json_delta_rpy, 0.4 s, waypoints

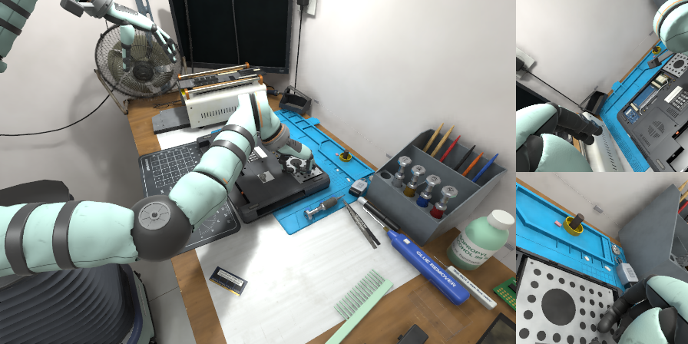R 753 -228 32, 0 0 -100, 81 -59 0, 5, tips 15 27 90, 15 52 92, 5 36 62. L 523 22 273, 0 0 -100, -100 0 0, 81, tips 13 10 103, 18 -89 104, 3 -90 105. Camera 449 -592 477, 35 64 -68, 87 -49 -2

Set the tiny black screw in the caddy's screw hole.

{"right": {"position": {"x": -0.3, "y": -0.2, "z": -1.4}, "grip": 0.00, "thumb": {"thumb_x": 0.0, "thumb_y": 4.1, "thumb_z": 0.3}, "index": {"index_x": 0.5, "index_y": -5.3, "index_z": -0.1}, "middle": {"middle_x": 0.1, "middle_y": 0.1, "middle_z": -0.8}}, "left": {"position": {"x": 0.6, "y": -0.9, "z": -0.5}, "rotation": {"roll": -0.1, "pitch": -0.1, "yaw": 0.0}}}
